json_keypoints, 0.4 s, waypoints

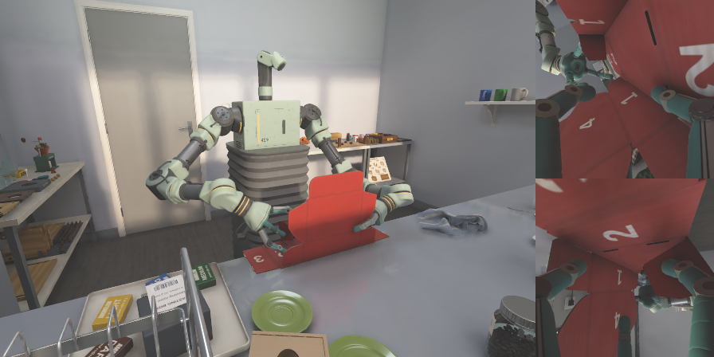R 517 -146 846, 33 75 -58, -68 61 41, 102, tips 0 -60 147, 50 29 147, -52 29 147. L 549 60 838, 2 -95 -31, -11 31 -95, 80, tips 0 45 147, 42 -24 146, -45 -26 147. Base. Camera 1175 -491 1238, -88 38 -27, 40 92 -2
{"right": {"points": [477.5, -235.9, 915.1, 558.1, -183.9, 820.6, 475.5, -108.8, 870.5], "thumb": [0.0, -59.9, 146.8], "index": [50.2, 29.3, 147.1], "middle": [-51.6, 29.5, 146.8]}, "left": {"points": [547.1, 173.7, 875.8, 544.1, 75.2, 790.9, 554.8, 44.2, 885.8], "thumb": [0.0, 45.1, 147.1], "index": [41.5, -24.3, 146.2], "middle": [-44.5, -25.7, 146.7]}, "base": [0.0, 0.0, 0.000]}

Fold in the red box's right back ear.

{"right": {"points": [516.3, -288.7, 914.2, 583.7, -219.6, 819.9, 485.3, -164.9, 870.4], "thumb": [0.0, -60.1, 146.1], "index": [52.3, 30.0, 147.6], "middle": [-51.9, 29.5, 146.8]}, "left": {"points": [547.4, 173.4, 861.2, 542.8, 72.5, 778.9, 552.5, 44.0, 875.5], "thumb": [0.0, 49.0, 146.9], "index": [41.8, -24.6, 146.2], "middle": [-41.0, -23.8, 146.6]}, "base": [0.0, -0.1, 0.000]}
